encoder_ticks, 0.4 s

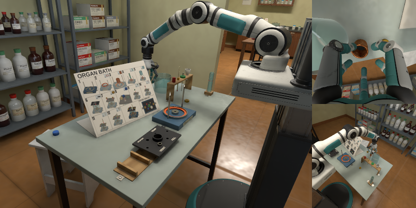R joints 16 68 55 0 57 -29, 739 -188 90, 0 0 -100, 97 23 0, 68, tips 0 -42 147, 40 -13 146, 25 33 147, -24 34 147, -40 -13 147. Torso joints 771. Base. Camera 119 1001 552, 37 -82 -43, -90 -43 5
2225,2827,2672,2049,2693,1719,68,0,-42,147,40,-13,146,25,33,147,-24,34,147,-40,-13,147,771,0,0,2048

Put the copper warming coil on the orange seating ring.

2192,2900,2568,1929,2784,1808,68,0,-43,147,40,-13,147,25,34,147,-25,34,147,-40,-13,147,771,0,0,2048
